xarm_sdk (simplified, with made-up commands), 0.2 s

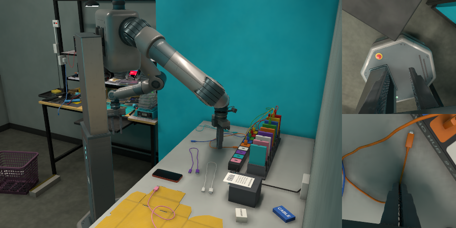R 481 -330 845, 0 0 -100, -11 -99 0, 3. L 84 328 736, -4 -23 -97, 99 -16 0, 40. Base. Camera -393 -1644 1605, 38 86 -35, 91 -41 0
right.set_servo_cartesian([480.6, -330.2, 845.5, -180.0, -0.2, -6.1])
right.set_gripper_position(21)
left.set_servo_cartesian([84.3, 328.0, 736.4, -179.9, 13.4, 80.8])
left.set_gripper_position(268)
base.move(0.0, 0.0, 0.0)

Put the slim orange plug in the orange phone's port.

right.set_servo_cartesian([441.1, -318.5, 842.3, -180.0, 0.1, -6.0])
right.set_gripper_position(38)
left.set_servo_cartesian([84.6, 328.0, 736.2, -179.9, 13.5, 80.8])
